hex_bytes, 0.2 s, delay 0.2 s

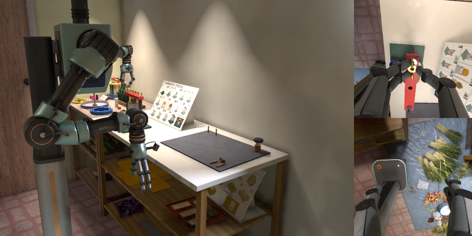R -138 528 1038, 3 100 -5, 43 -6 -90, 126, tips 0 -75 146, 12 74 147, -12 74 147. L -337 340 2056, 0 100 0, 81 0 58, 9, tips 0 14 145, 12 -13 147, -12 -11 146. Base. Camera 1426, 0 27 96, 100 -1 0

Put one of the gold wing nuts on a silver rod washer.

80080080080080080000080080080080080080080080080080480A826800800800FFF800800800800800800800800800800800800
